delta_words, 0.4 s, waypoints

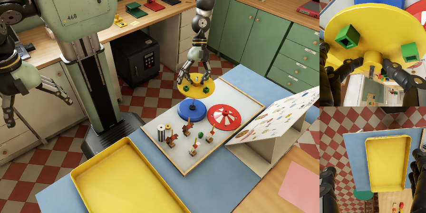R -337 415 356, 0 100 0, 78 0 62, 126, tips 0 -75 145, 23 74 147, 0 74 147, -23 74 147. L 154 598 666, -3 85 -52, 100 6 3, 28, tips 0 24 145, 23 -78 145, 0 -21 146, -23 -79 145. Base. Camera 811, -1 76 65, 100 2 0

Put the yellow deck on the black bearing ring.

R right 0i500500500m500500500r500500500 L down 82 tipaway 0 close 14t500494498i500501500m500510497r500500500 B500500500
